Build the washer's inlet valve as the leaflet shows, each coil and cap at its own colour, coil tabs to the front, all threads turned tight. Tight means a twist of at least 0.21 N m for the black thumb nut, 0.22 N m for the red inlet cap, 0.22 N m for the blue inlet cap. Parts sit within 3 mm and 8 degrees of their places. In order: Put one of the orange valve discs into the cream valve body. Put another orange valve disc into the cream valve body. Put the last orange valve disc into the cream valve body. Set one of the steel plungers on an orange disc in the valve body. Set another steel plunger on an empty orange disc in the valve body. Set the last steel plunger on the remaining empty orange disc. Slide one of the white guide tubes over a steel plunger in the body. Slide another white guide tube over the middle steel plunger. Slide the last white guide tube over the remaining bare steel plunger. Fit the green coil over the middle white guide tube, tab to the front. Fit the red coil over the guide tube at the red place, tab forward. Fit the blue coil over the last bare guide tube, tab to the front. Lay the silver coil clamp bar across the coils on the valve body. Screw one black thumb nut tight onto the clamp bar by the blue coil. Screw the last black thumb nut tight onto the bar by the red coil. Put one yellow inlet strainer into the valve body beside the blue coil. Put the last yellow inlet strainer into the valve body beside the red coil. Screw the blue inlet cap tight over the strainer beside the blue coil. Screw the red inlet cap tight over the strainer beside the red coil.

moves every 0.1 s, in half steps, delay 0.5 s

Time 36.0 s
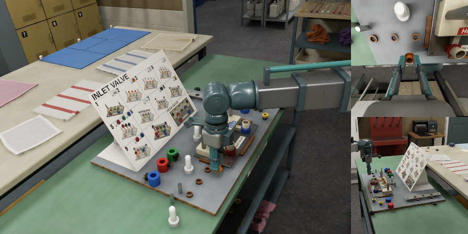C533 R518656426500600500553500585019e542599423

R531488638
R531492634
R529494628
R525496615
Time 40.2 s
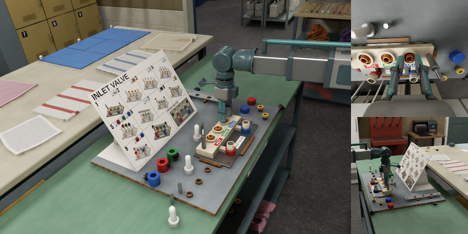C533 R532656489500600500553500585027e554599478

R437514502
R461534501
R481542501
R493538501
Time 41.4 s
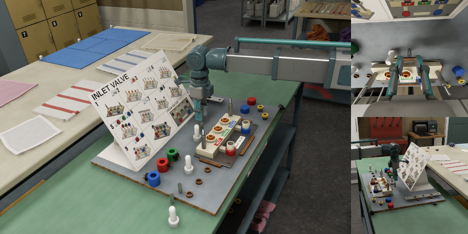C533 R510654490500600500553500585030e533597480

R498548499
R500530500
R500518500500500500478
R500510500
R500506500
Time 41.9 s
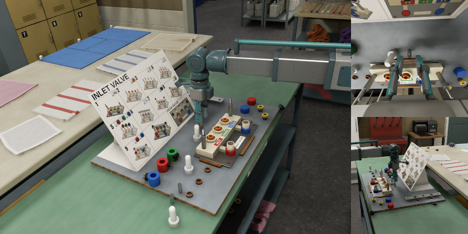C533 R510657490500600500553500585030e533600479

R500504500
hold
hold
hold
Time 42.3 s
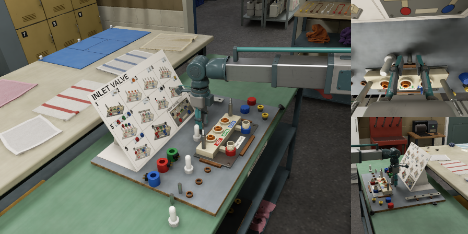C533 R510664489500600500553500585030e533605479

hold
hold
hold
R500500500500500500496
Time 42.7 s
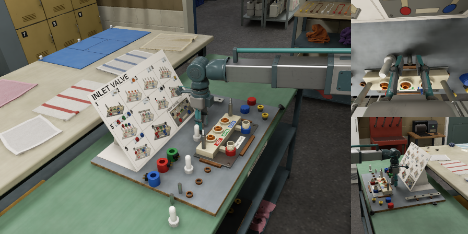C533 R510664489500600500553500585029e533606479

hold
hold
R503476499
R507452499
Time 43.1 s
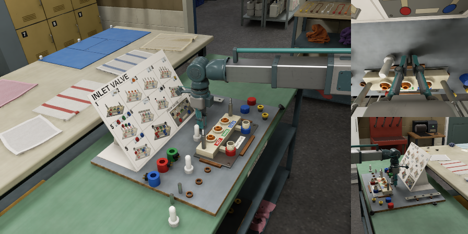C533 R510664490500600500553500585011e533606479

R528430499
R548420499
R569424499
R579430498
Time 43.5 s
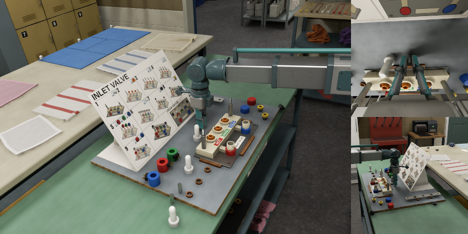C533 R510664489500600500553500585011e533606479

R579442498
R572454499
R560474499
R548494499
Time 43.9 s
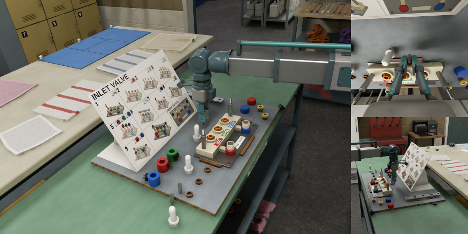C533 R513655489500600500553500585011e536598479

R532520500
R516536500
R504540500
R500532500
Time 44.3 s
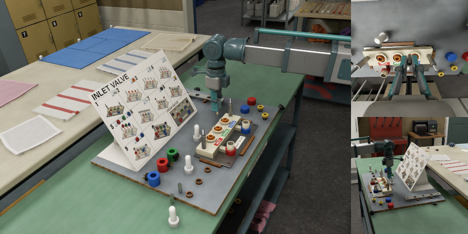C533 R526645489500600500553500585011e548589478

R500520500
hold
hold
hold
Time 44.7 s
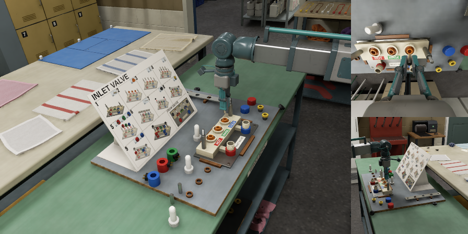C533 R532646489500600500553500585011e554590478

hold
hold
R500504500
R500510500
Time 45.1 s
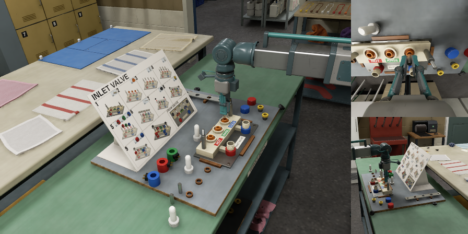C533 R532650489500600500553500585011e555594478

R500516500
hold
R500508500
hold
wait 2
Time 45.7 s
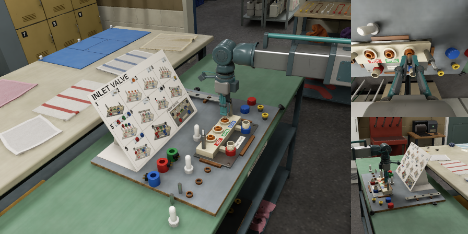C533 R532651489500600500553500585011e555595478

R500508500
R500516500
R500516500
R500510500500500500510
hold
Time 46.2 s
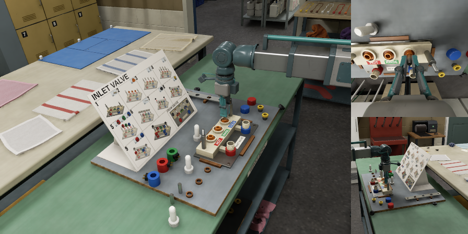C533 R532653489500600500553500585011e555596478

hold
hold
hold
hold
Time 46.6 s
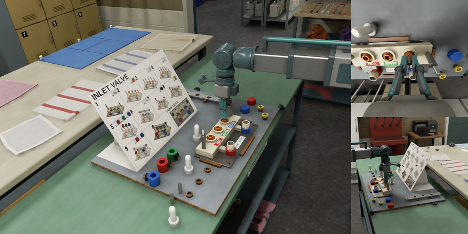C533 R532655489500600500553500585011e555598478

R500476500
R499452497500498500509
R496430491500496500500
R488426480500492500500
R473436453500488500500
R457448426500482500500
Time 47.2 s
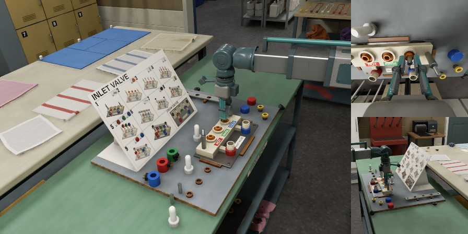C533 R532655489500600500553500585021e555598478

R444458400498476499500
R435460386498474499500
R434464381498472499500
R432468380500472500500
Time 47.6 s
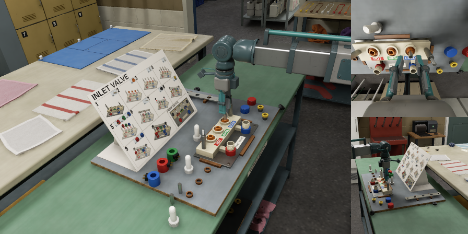C533 R532646488500600500552500586030e554590477

R431478377500472500500
R431488377500472500500
R431504377499472502500
R431514377499472502500
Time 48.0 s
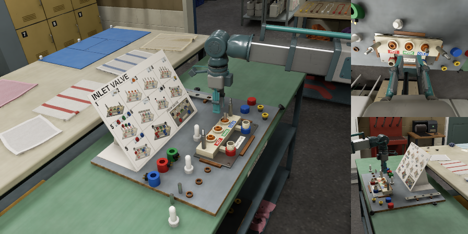C533 R524638474500600500541500591030e547583465

R432526380497472501500
R432534380498472499500
R433540382500472500500
R434542383500472500500
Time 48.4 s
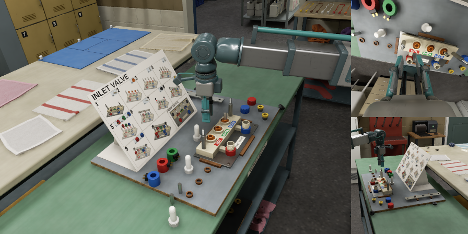C533 R512634454500600501526499596030e536580449

R440542394499478502500
R449542407499484502500
R462552433499490502500
R476558457
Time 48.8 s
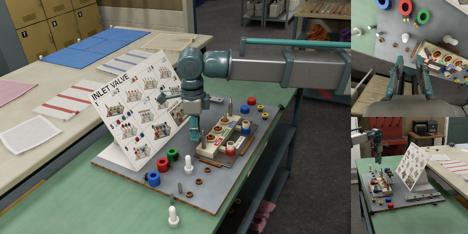C533 R501637434500600500511500599030e526582432

R487554479
R496544491
R499526497
hold
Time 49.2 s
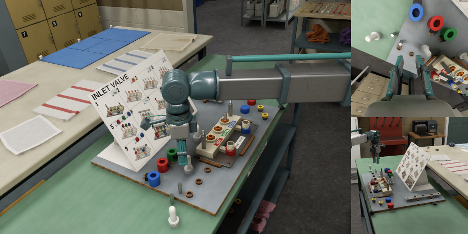C533 R491644417500600501497499600030e516588417

hold
R500502500
hold
hold
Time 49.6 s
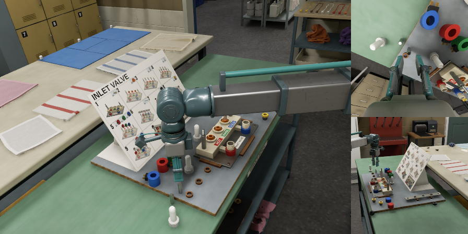C533 R488653411500600500495500600030e513596412

R498526499
R498548499
R498558499
R498548499
R500530500
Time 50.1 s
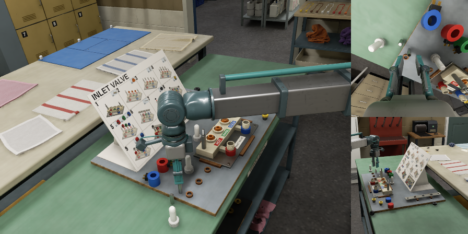C533 R488654411500600500495500600030e513597412

R500518500500500500478
hold
R500506500
hold
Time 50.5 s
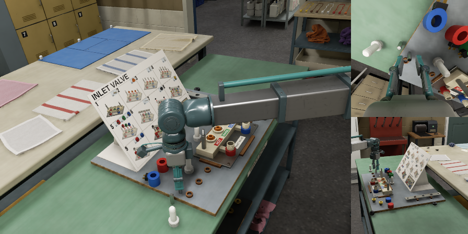C533 R487661411500600500495500600030e513602412

hold
hold
hold
R500500500500500500496
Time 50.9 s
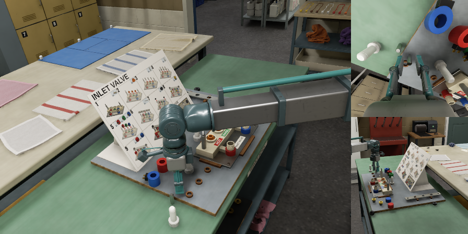C533 R487664411500600500495500600030e513606412

hold
hold
R501478503
R503456506500502500500
R512432523500506500500
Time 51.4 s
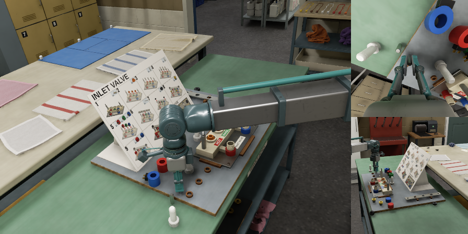C533 R487664411500600500495500600011e513606412

R524424543500514500500
R537420569498522499500
R546420585498528499500
R552422595500532500500
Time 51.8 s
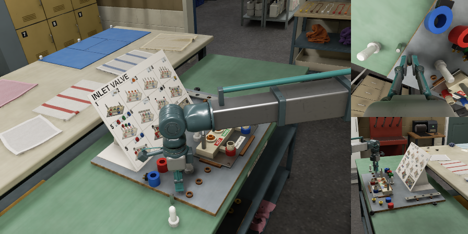C533 R487663411500600500495500600011e513606412

R555422602501534498500
R555426604501536498500
R556428605501536498500
R555434602500534500500
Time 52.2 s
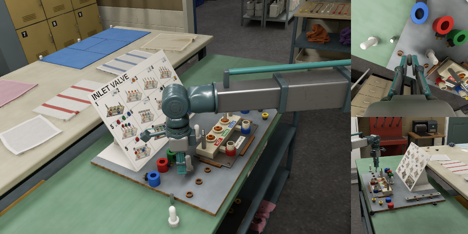C533 R491651418500600500503500600011e516596417

R555444602502532501500
R552466595500530500500
R549494589501528498500
R541530578501526498500
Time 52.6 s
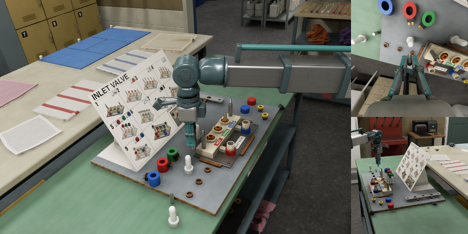C533 R500638435500600500522500597011e524585431

R536558566501526498500
R528576552502520501500
R521580537502514501500
R512572523
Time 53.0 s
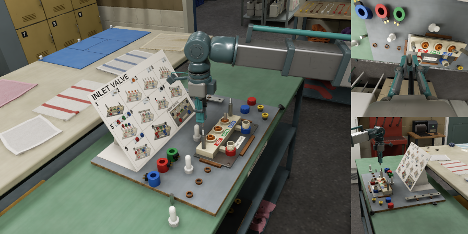C533 R509630451500600499540501592011e533577445

R506562510
R501548503500500500500
R500534500
hold
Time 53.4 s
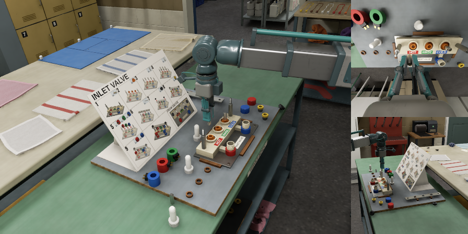C533 R515639462500600500552500586011e538583455

R500508500
hold
hold
R499502502
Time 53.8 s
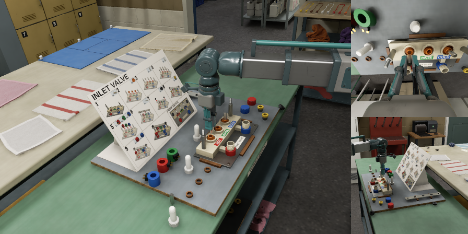C533 R516649464500600500553500585011e540592457

R499504502
R499510502
R499514502
R500514500
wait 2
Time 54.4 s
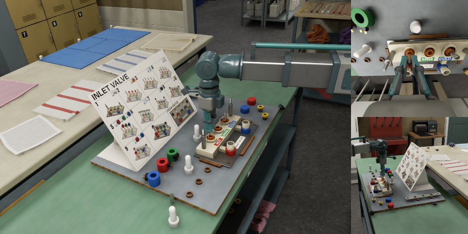C533 R516650464500600500553500585011e540594457

R500500500
hold
hold
R500508500
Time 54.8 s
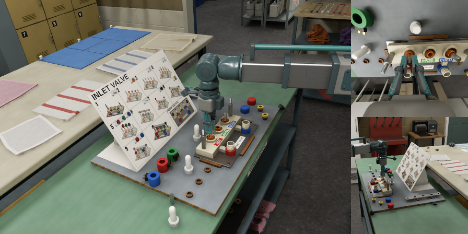C533 R516652464500600500553500585011e540596457

R500516500
R500516500
R500510500500500500510
hold
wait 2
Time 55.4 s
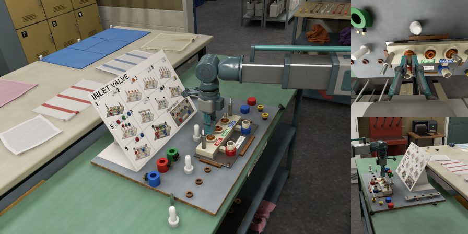C533 R516653464500600500553500585011e540596457

hold
hold
hold
hold
